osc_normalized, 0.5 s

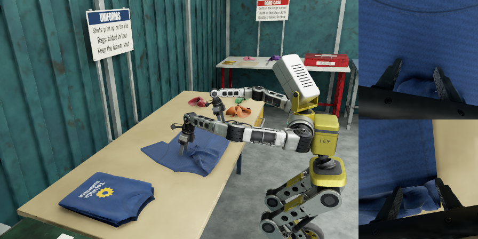R 543 -271 850, -26 1 -97, -3 -100 0, 60. L 649 197 848, 25 0 -97, -3 -100 -1, 60. Base. Camera 90 1535 1620, 37 -85 -37, -93 -37 -5

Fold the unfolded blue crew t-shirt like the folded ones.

[-0.049, 0.009, 0.379, -0.014, -0.271, 0.001, -0.09, -0.095, 0.006, 0.384, 0.003, -0.014, 0.000, -0.08, 0.000, 0.000, 0.000]
